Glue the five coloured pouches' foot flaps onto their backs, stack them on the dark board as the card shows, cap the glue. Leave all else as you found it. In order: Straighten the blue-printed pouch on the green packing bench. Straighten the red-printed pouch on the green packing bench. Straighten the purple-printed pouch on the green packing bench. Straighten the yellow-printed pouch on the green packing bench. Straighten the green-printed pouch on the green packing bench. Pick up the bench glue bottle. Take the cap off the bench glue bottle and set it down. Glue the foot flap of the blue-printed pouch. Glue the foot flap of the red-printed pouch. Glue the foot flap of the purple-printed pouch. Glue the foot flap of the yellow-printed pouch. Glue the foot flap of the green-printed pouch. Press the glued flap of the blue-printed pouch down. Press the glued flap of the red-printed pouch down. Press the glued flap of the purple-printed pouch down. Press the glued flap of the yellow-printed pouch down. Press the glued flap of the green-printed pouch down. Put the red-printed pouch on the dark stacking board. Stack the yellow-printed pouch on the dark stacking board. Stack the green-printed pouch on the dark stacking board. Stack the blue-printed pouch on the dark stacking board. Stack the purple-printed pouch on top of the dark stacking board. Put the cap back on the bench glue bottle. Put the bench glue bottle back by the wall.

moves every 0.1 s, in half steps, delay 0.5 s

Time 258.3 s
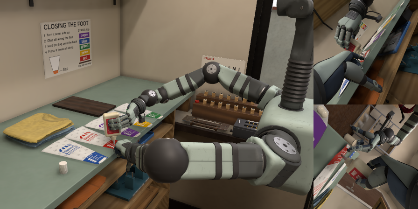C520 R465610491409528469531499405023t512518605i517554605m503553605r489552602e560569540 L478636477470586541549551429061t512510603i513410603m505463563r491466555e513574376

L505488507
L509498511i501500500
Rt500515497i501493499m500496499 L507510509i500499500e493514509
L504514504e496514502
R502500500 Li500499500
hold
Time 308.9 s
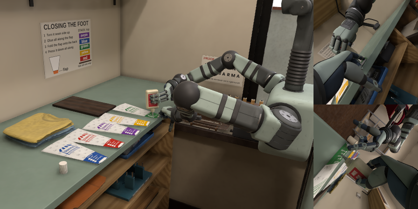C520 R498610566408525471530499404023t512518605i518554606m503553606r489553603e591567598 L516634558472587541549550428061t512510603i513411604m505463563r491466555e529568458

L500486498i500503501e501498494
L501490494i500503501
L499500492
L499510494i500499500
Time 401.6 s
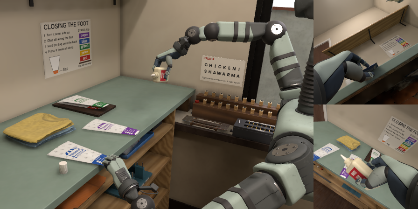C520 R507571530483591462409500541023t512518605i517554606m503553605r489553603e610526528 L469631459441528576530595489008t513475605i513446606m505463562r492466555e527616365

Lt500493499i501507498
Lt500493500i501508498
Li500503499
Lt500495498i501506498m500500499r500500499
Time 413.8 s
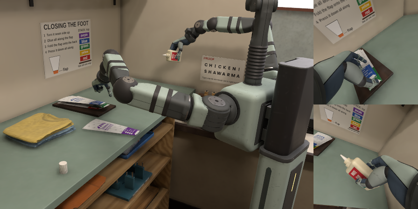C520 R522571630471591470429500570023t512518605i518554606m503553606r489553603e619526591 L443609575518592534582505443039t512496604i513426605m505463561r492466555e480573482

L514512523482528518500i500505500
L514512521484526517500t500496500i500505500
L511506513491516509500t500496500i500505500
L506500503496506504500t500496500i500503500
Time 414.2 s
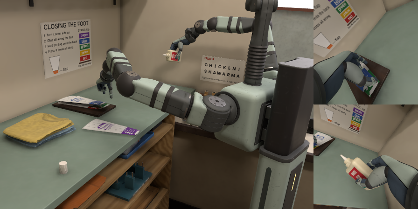C520 R522571629471591471429500570023t512518605i518554606m503553606r489553603e619526591 L446612580511598517567506426030t512490604i513432605m505463562r492466556e482570491

Lt500496500
Lt500498500i500503500m500500499r500500499
Lt500500501i500501500m500500501r499500500 B499500501
Lt500499500i500502500m500501500r500500499 B492498506
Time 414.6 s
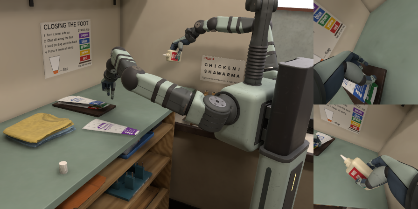C520 R522571630471591470429500570023t512518605i518554606m503553606r489553603e619526591 L448616585501600503549503413022t512485604i513438605m505463562r492466556e485568499

Li500499500m500500501r500500501 B480496517
B466492529
B454489538
B446487545
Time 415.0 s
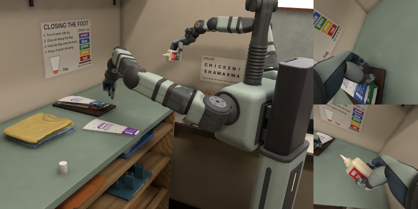C520 R522571629471591471429500570023t512518605i518554606m503553606r489553603e619526591 L449616585499600501546502411016t513481604i513441605m505463562r492466555e485567501

B443486549
Lr500500499 B444486548
B448487545
B455489538
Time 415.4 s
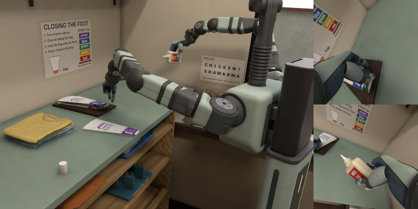C520 R523572622473591469425500567023t512518605i518554606m503553606r489553603e622526587 L451616574499600501551501414015t513480604i513442605m505464563r492466556e492567490

B467492528
B481496516
L496504504500500500500
hold
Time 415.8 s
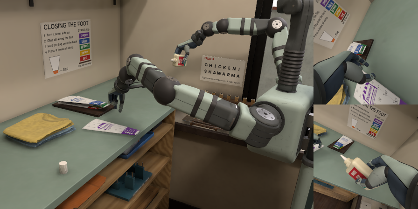C520 R529571597477591466417500556023t512518605i518554606m503553606r489553603e631526577 L465615539499600501562502422015t513480604i513441605m505463563r492466556e517567463

hold
hold
hold
hold
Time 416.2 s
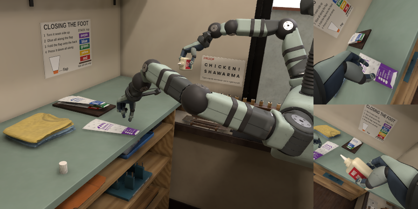C520 R535571582480591464412500548023t512518605i518554606m503553606r489553603e637526572 L476615520498600501569502428015t513480604i513441605m505463563r492466555e534568449

hold
hold
hold
hold
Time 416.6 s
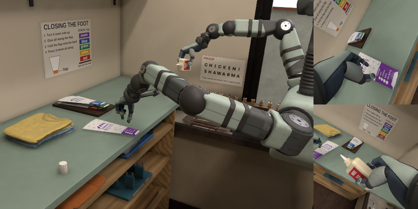C520 R534572583480591464412500548023t512518605i518554606m503553606r489553603e637526572 L475616520499600501569502428015t513480604i513441605m505463563r492466555e534568448

L498518502500502500500
L491542505500504500500
L487552507500504500500
L489548507500504500500
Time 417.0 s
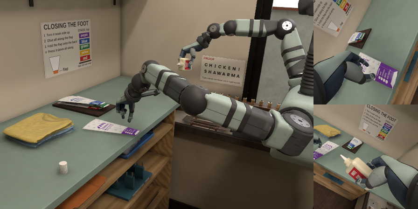C520 R534571583480591464412500548023t512518605i518554606m503553606r489553603e638526572 L475616520499600501569502428015t513480604i513441605m505463563r492466555e534568448

L496538504
L502524498
L513510491500504502500
L524506484500508500500
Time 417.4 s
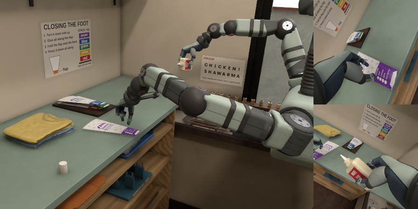C520 R534571582480591464412500548023t512518605i518554606m503553606r489553603e638526572 L474620521499600501568502427015t513480604i513441605m505463563r492466555e533570449

L530506481500510500500
L532506479500510500500t501503501
L532506479500508498500t501504501
L530504481500508498500t501505502i499501500
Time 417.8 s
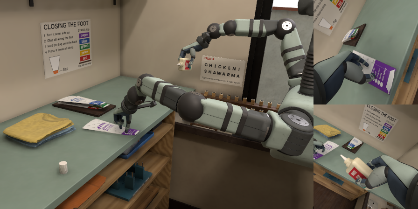C520 R534571583480591464412500548023t512518605i518554606m503553606r489553603e638526572 L473628522499600501567502425015t512480604i513441605m505463563r492466555e532574450

L519498488t501506502
L513490493t501507502i500501500
L519476490e501496490
L527466486t500501500
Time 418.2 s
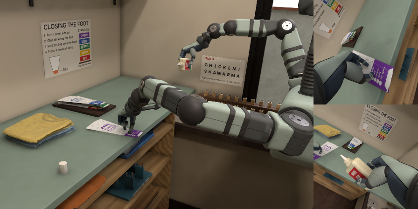C520 R534571583480591464412500548023t512518605i518554606m503553606r489553603e638526572 L478628519498600502561503421012t512477604i513440605m505463563r492466555e532574443

L523474490t500498499
hold
hold
hold
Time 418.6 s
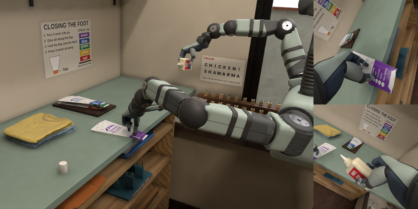C520 R534571582480591464412500548023t512518605i518554606m503553606r489553603e638526572 L482628516499600502559502419016t513481605i512441605m505463563r492466555e533573438

hold
hold
L513500493514496503500
L521500486528490507500
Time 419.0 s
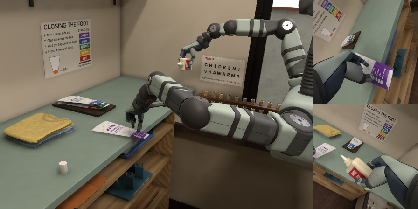C520 R534571582480591464412500548023t512518605i518554606m503553606r489553603e638526572 L486623514499600502559502419016t513481605i513441605m505463563r492466555e533572435

L524500482533486509500
L524500482535486509500
L525500486533488507500
L525502486533488507500
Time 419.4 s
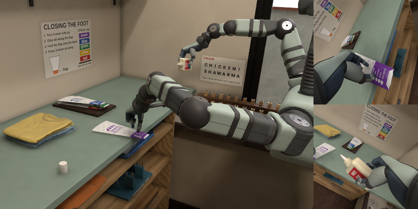C520 R534571582480591464412500548023t512518605i518554606m503553606r489553603e638526572 L485623515499600502559502419016t513481605i513441605m505463563r492466555e533572435

L525502486533488509500
L526502484533488509500
L525502486533488507500
L525504486535488507500
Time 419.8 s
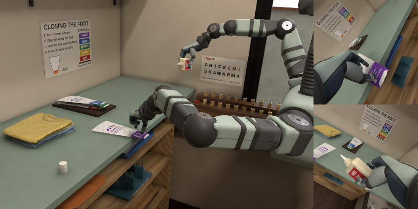C520 R534571582480591464412500548023t512518605i518554606m503553606r489553603e638526572 L490623512492597524565523427016t513481605i513441605m505463563r492466555e536579419

L525504488533488509500
L525504488533490513500
L523508492530492519500
L517512494528494525500
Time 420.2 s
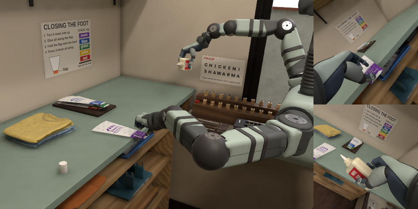C520 R534571582480591464412500548023t512518605i518554606m503553606r489553603e637526572 L495624510483587546569543442016t513481605i513441605m505463563r492466555e541587406

L513514495523498528500
L510516497519500532500e496554520
L508516499517500534500
L506518499517500536500
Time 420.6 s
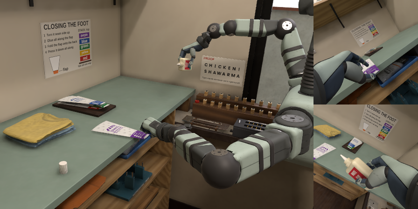C520 R534571582480591464412500548023t512518605i518554606m503553606r489553603e637526572 L499624508473572564570560461016t513481605i513441605m505463563r492466555e546593398

L504516500515500536500
L500516502513500533500
L487512507512500527500
L473506514508500517500
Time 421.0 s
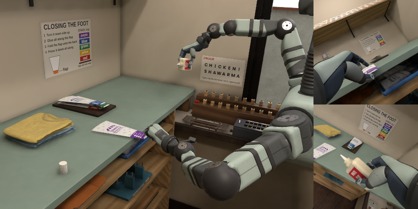C520 R534571582480591464412500548023t512518605i518554606m503553606r489553603e637526572 L502626507459553574557578475016t513481605i513441605m505463563r492466555e547603400

L462500517
L462498517
L477498510
hold
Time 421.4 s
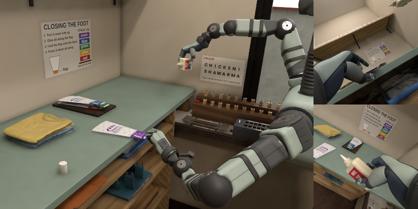C520 R534571582480591464412500548023t512518605i518554606m503553606r489553603e637526572 L501630506448533579536592485016t513481605i513441605m505463563r492466555e546613406

L500498500
Lt500498500i500502500
Lt500494500i500505500
Li500505500
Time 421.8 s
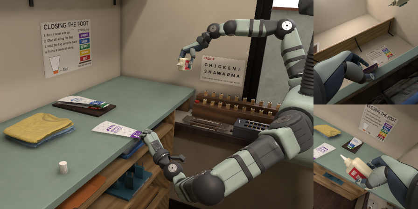C520 R534571582480591464412500548023t512518605i518554606m503553606r489553603e637526572 L494631510446526580529595488016t513481605i513441605m505463563r492466555e543616413

Lt499495500i500506500
Lt499495500i500506500
Lt500495500i501506500
Lt500495500i501506500
